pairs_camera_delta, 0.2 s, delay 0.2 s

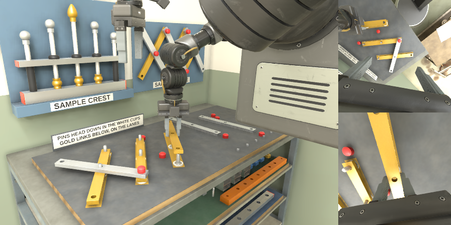R 13 76 935, -1 95 30, 99 -2 12, 30. L -99 -149 658, -1 95 30, -20 29 -93, 110. Camera 433, 1 -95 -30

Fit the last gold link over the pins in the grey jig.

R: position x=+1 y=+7 z=+2 rotation rx=+0.5 ry=-0.5 rz=-0.2 grip=-29 | L: position x=+0 y=+0 z=+0 rotation rx=+0.0 ry=+0.0 rz=+0.0
